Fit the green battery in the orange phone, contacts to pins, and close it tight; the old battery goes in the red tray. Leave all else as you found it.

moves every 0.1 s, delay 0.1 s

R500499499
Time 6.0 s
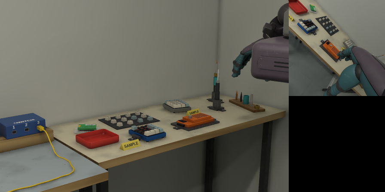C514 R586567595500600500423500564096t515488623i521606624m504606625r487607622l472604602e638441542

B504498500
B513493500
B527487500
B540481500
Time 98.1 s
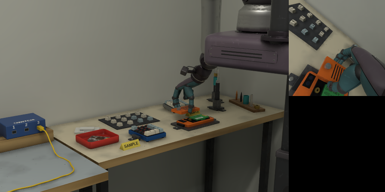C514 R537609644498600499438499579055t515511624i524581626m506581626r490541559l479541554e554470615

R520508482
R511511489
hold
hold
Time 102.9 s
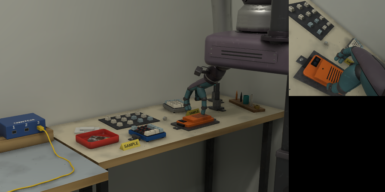C514 R546607636497600498438499578064t515507624i524586626m507586626r490541562l478541557e559469616

Rr500500502
Rr500500502
Rl501499501
Ri499501500m499499499
Rt500496500i498506500m499488496
Rt500489500i495513500m498470482r500499501
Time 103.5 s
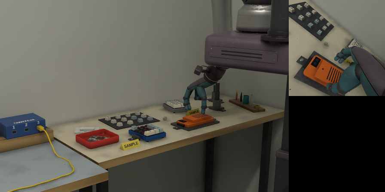C514 R545607636497600498438500578064t515507624i524586626m507586625r490541565l479540559e560469616

Rt500484499i494516498m499463464
Rt500485499i493513498m501472460
Ri496507498m501487472l500499501
hold
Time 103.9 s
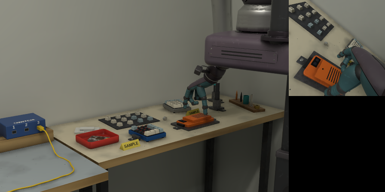C514 R545607636497600498438500578070t515489623i516604624m506545585r490540566l479539559e560469616

Rm500499494
Rm500500495
Rt500505501i500498501
R495500502500507500500t500516502i500488502
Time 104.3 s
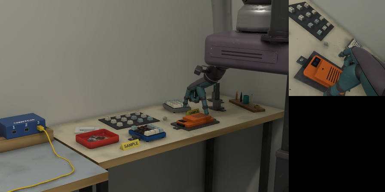C514 R545607636497600498438500578072t515488623i515606624m506543576r490540566l478539560e560469616

R488500505501518500500t500515501i500489502
R479501508501532499500t500512500i500489500
R473502510501542499500t500509499
R471502511500548498500t500513500i500498498
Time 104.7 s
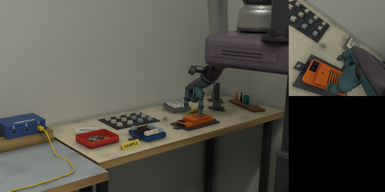C514 R542607638497600499450499587049t515504625i515592627m506543574r490540566l478539560e554469614

R472502511500549498500t500514500i500492499
R475502509500546498500t500512500i500488500
R478502507500540499500t500509500i500488500e422514447
R482502505500534499500t500508500i500488500e421521437
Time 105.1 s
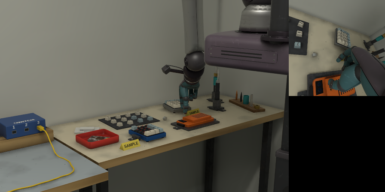C514 R534608642499600500499500600029t515519624i515583625m506543574r490540566l478539560e531470604

R485503504500531499500t500507500i500488500e415536419
R485503506500527499500t500502500i500489500e411562396
R481502508501523500500t500503500i499495500
R475500510502519501500i500498499e442606382
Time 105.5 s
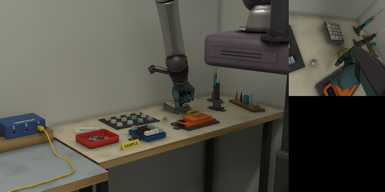C514 R530611643500600498539501592014t515526624i516567626m506543574r490540566l478539560e499486574

R473498510502516501500t501508498i501494498m500500498r500500498l501501498e469602404
R474500509501517501500t500501500i500498500m500501500r500500501l501500500
R476505509500521500500t500504499i500495499m500500499r500500499l500500499
R480508509500522499500t500506498i500493498m500500497r500500497l500500498
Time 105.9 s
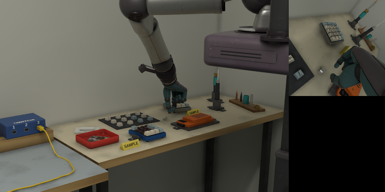C514 R521611646499600500556501583008t515531624i516564625m506543573r490540566l479539559e491514549

R488507506500516499500t500498501i500502501m500500501r500500501l500500501
Rt500495501r500500502l500500501
Rr500500502
Ri499501500
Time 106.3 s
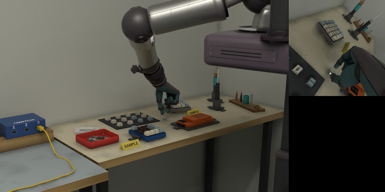C514 R517613648500600500568500573008t515531624i516564625m506543573r490540566l479539559e493521547

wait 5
R502500501
hold
hold
hold
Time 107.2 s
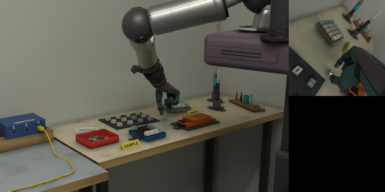C514 R517613648500600500569500572011t515528624i515565625m506543574r490540566l478539559e493521548

R501504500500501500500
R501508499
R501512499
R501512499
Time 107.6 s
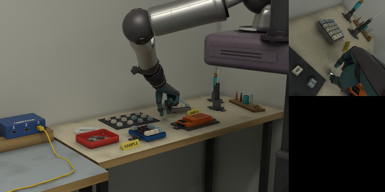C514 R517615648500600500570500572011t515528624i515565625m506543574r490540566l478539559e493522548

R501512500
R501511500
R502508500
hold
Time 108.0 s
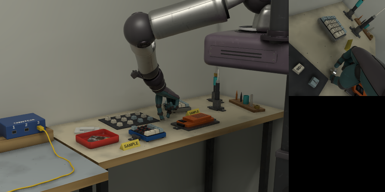C514 R517619648500600500570500572011t515528624i515565625m506543574r490540566l478539559e494525548

hold
R501500500
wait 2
Rt500502500i500498500
Rt500506499i501494499m500500498r500500498l501501499
Rm500500497r500500497l501500497
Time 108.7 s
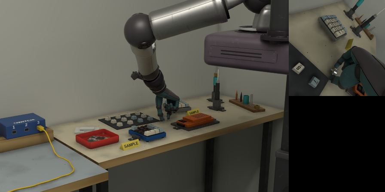C514 R517619648500600500570500572008t515530624i515563625m506543574r490540565l479539559e494525549

Rt500505499i501495499m500500497r500500497l501500497
Rm500500497r500500497
Ri500497499m500500497r500500497l500500498
Rt500504499i500497499m500500497
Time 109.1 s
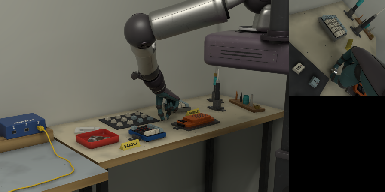C514 R517619648500600500570500572004t515533624i516560625m506544569r490540562l479539556e494525549

Rm500500497r500501498l500501498
hold
hold
R501497500r500501499l500501499
R501494500
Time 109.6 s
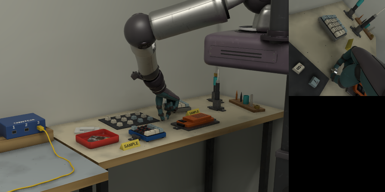C514 R517619648500600500570500572004t515533624i516560625m506544567r490541560l479540554e494525549

R501492500
R501492500
R501492500
R501492500
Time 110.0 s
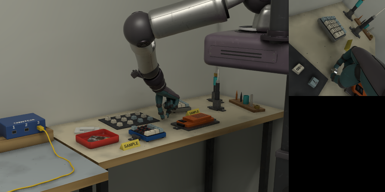C514 R517617648500600500570500572004t515533624i516560625m506544567r490542559l478541553e494524548

hold
hold
hold
hold
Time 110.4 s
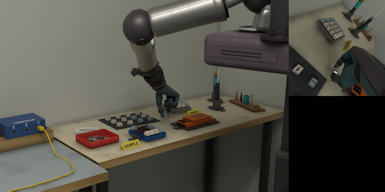C514 R517616648500600500570500572004t515533624i516560625m506544567r490542559l478541553e493523548

R502493500
R502486500
R502480500e496489495
R502478499500499500500
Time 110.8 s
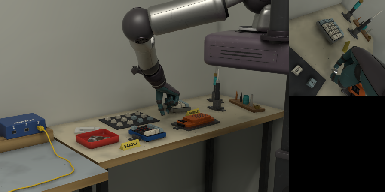C514 R517613648500600500570500572004t515533624i516560625m506544567r490542559l478541553e493521548

R504480497500491500500
R507484496500482500500
R510490494500475500500
R512495494500473500500e500432536
